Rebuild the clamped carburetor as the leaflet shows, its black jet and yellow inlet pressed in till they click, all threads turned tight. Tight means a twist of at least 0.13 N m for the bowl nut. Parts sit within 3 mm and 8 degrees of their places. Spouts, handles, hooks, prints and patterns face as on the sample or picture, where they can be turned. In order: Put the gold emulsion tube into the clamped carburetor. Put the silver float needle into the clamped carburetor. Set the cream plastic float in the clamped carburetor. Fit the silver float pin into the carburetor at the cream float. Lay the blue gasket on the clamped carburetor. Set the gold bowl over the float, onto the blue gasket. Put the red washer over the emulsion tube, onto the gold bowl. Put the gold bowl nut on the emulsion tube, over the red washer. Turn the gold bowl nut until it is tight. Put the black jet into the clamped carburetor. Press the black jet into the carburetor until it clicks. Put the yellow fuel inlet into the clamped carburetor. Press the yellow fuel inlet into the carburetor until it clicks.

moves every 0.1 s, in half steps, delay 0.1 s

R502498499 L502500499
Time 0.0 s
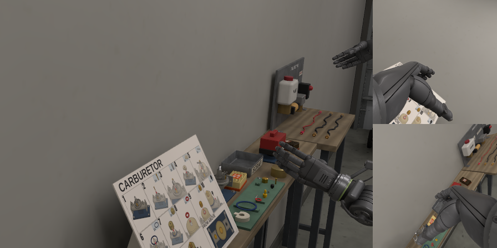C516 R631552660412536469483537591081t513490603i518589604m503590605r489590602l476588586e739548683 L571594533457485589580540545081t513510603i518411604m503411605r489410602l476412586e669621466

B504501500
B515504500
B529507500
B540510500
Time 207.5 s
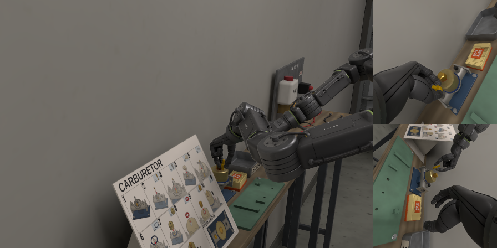C516 R574634659465589530417486446040t512514605i520566606m506566605r492534555l482533550e663563696 L535636618501600500570499428008t513472604i520451605m505452606r492465550l482466545e562595526

L474536488501482502500
L487526494501486502500
hold
hold
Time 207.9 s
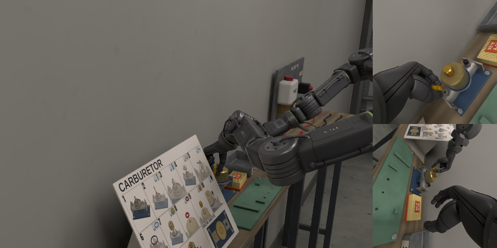C516 R574634659465589530417486446040t512514605i520566606m506566605r492534555l482533550e663563696 L530642617500600500577500436008t513472604i520451605m505452606r492465550l482466545e563598526

hold
L502500499500500500500
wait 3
L501500496499500498500
L501504496
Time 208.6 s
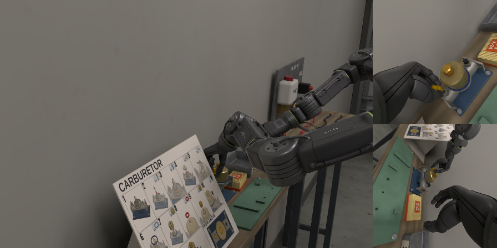C516 R574634659465589530417486446040t512514605i520566606m506566605r492534555l482533550e663563696 L530642617500600500577500436008t513472604i520451605m505452606r492465550l482466545e563598527

L501508498497502497500
L501510498497502497500
L501512498
L501510498
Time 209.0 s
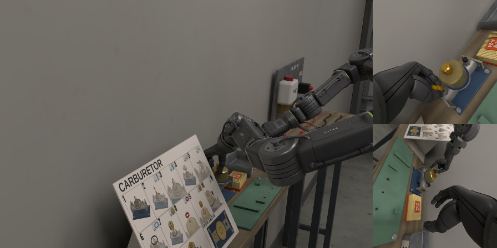C516 R574634659465589530417486446040t512514605i520566606m506566605r492534555l482533550e663563696 L530644617502600498576497436008t513472604i520451605m505452606r492465550l482466545e563598528

L501512496
L501512496
L501512496
L501510498
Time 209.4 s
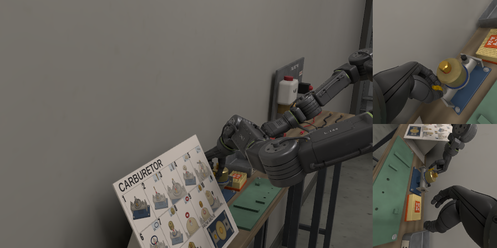C516 R574634659465589530417486446040t512514605i520566606m506566605r492534555l482533550e663563696 L530646617502600498576497436008t513472604i520451605m505452606r492465550l482466545e564599528

L502508499
hold
hold
hold
